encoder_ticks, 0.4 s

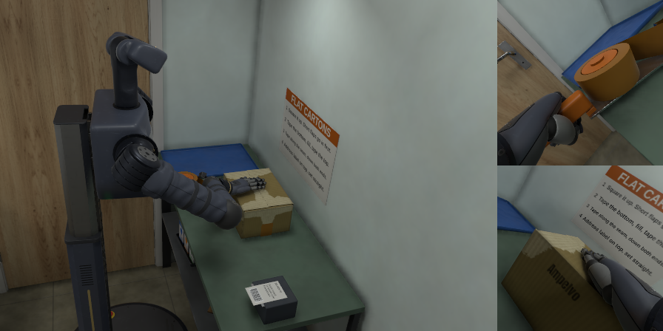R joints 55 0 -103 84 -12 -62 93, 491 189 78, 39 20 -90, 80 40 44, 29, tips 52 104 75, 26 143 97, 4 153 102, -18 145 98, -40 124 84. L joints -48 20 -9 122 -45 -83 110, 168 388 -16, 6 25 -97, -19 -95 -25, 0, tips 15 -57 110, 20 -39 79, 5 -33 76, -8 -27 73, -19 -28 73. Torso joints 769. Base. Camera 71 -1350 1153, 23 83 -50, 97 -22 8
2669,2044,875,2999,1916,1338,3101,29,52,104,75,26,143,97,4,153,102,-18,145,98,-40,124,84,1498,2271,1948,3431,1530,1106,3298,0,15,-57,110,20,-39,79,5,-33,76,-8,-27,73,-19,-28,73,769,0,0,2048

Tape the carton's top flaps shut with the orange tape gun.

2668,2043,877,2990,1941,1340,3092,28,52,104,75,28,145,94,3,150,106,-18,143,99,-40,125,83,1498,2285,1968,3532,1559,1039,3223,0,16,-77,97,20,-35,71,6,-32,71,-9,-28,69,-16,-28,68,768,0,0,2048
